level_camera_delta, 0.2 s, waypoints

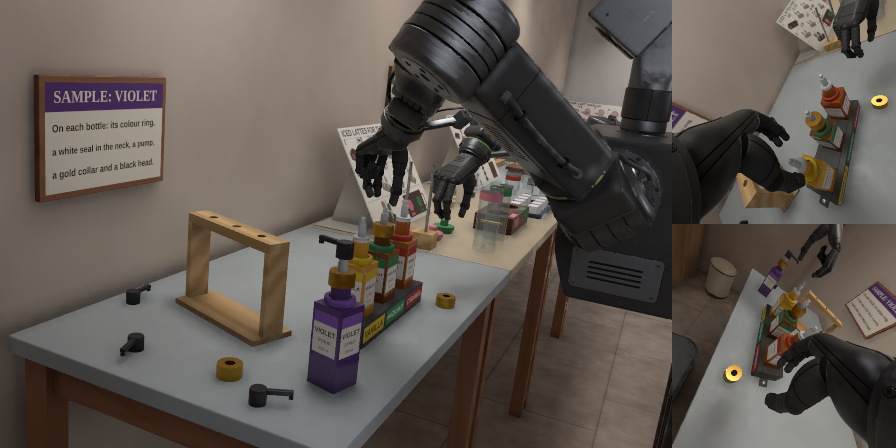R 256 277 1299, 0 100 0, -77 0 -63, 37, tips 13 15 104, 20 64 105, 5 64 105, -9 34 56, -18 33 50. L 94 205 1056, 1 100 0, 44 0 -90, 47, tips 13 -10 105, 20 -69 106, 5 -69 105, -8 -34 55, -18 -33 50. Base. Camera 1249, 2 24 97, 100 -9 0

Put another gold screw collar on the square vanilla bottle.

R500500500500500500501t500500500i500501499r500500500l500500500 L449510454499497501499t500500500i500501500m500500500r500500500l500500500 B500500500
